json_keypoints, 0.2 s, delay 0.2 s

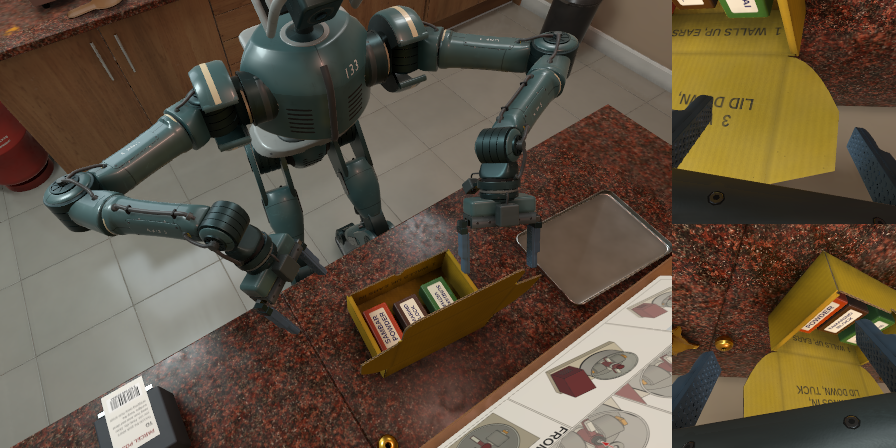R 479 -201 168, 41 38 -83, -69 72 -1, 110. L 573 139 183, 66 -24 -71, 34 94 -1, 110. Base. Camera 778 -242 849, -52 19 -84, 41 91 -5
{"right": {"points": [430.5, -246.6, 268.1, 524.3, -247.7, 169.0, 434.3, -154.3, 167.8]}, "left": {"points": [493.3, 167.9, 268.0, 594.5, 200.0, 182.4, 550.8, 77.9, 183.1]}, "base": [0.0, 0.0, 0.000]}

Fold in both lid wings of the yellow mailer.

{"right": {"points": [467.4, -192.8, 273.0, 568.4, -209.8, 182.8, 501.8, -98.2, 180.9]}, "left": {"points": [493.9, 168.7, 268.0, 595.3, 200.7, 182.6, 551.6, 78.6, 183.4]}, "base": [0.0, -0.1, 0.000]}
